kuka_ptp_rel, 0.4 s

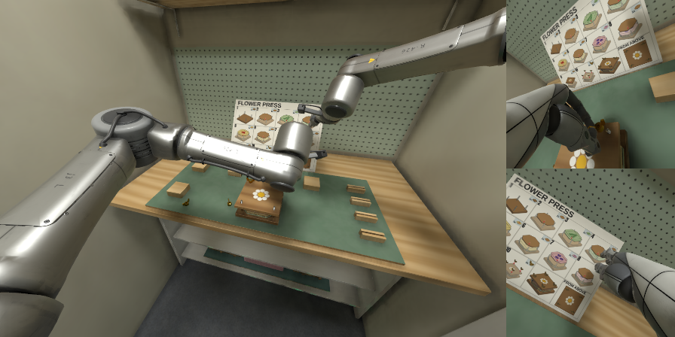R joints 127 59 -124 90 -97 45 -100, 731 -211 186, 22 5 -98, 94 -26 20, 37, tips 31 105 101, 28 155 104, 5 162 115, -19 156 106. L joints 97 29 -81 113 62 -100 118, 598 -65 92, 5 2 -100, -96 -27 -5, 0, tips 19 -44 122, 19 -58 123, 7 -48 68, -11 -47 60. Torso joints 515. Base. Head 1 34. Camera 142 0 453, 83 1 -56, 1 -100 0

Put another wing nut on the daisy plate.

R: GRIP(37.5)
L: PTP_REL {A1 0.64, A2 -1.17, A3 -0.97, A4 -1.06, A5 0.60, A6 -0.20, A7 1.60}
L: GRIP(0.1)
